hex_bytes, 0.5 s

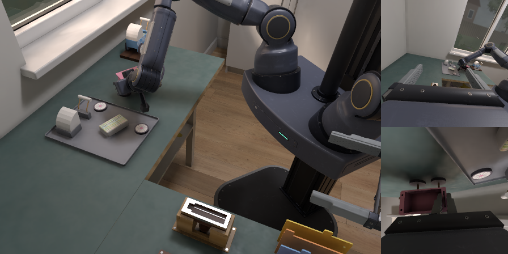R -224 661 907, -48 58 65, -81 0 -59, 10. L 224 365 302, -87 7 48, 47 -15 87, 110. Camera 724, 2 69 73, 100 -3 0

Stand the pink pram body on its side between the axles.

87C7FF862800800800FFF800800800800800800000
